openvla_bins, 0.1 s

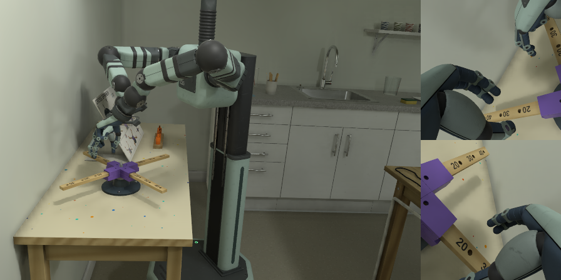R -400 48 1413, -10 94 33, -65 19 -73, 73, tips 12 -4 104, 20 82 106, 5 82 105, -9 34 55. L -341 15 1261, -7 95 31, 98 12 -15, 34, tips 12 -16 104, 20 -63 106, 5 -63 105, -8 -34 56. Base. Camera 620, 7 -95 -31

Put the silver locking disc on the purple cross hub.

129 113 123 126 129 126 232 128 128 128 128 128 128 128 128 128 128 128 128 128 128 128 128 128 128 111 128 128 128 128 128 128 128 128 128 128 128 128 128 128 128
